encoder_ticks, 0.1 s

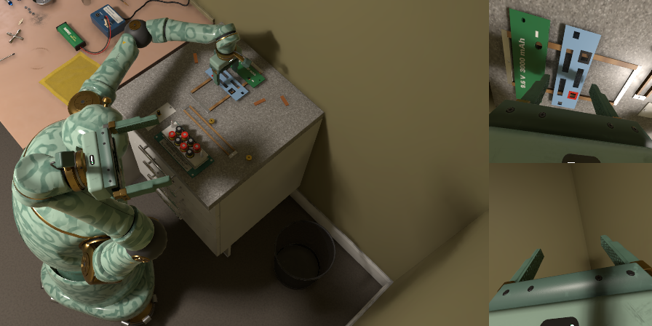R joints 169 11 -18 71 101 -165 -89, 349 -234 745, 99 3 10, 3 -100 -2, 110. L joints 118 59 -91 82 -127 117 -75, 606 408 46, 1 0 -100, -86 -51 -1, 76. Torso joints 126. Base. Camera 378 -656 1508, 13 43 -89, 98 -22 4
3969,2176,1848,2852,3194,172,1041,110,3392,2719,1009,2984,608,3383,1190,76,126,0,0,2048

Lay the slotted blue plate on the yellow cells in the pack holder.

3969,2176,1848,2853,3193,172,1041,110,3385,2718,1011,2986,609,3375,1194,76,126,0,0,2048
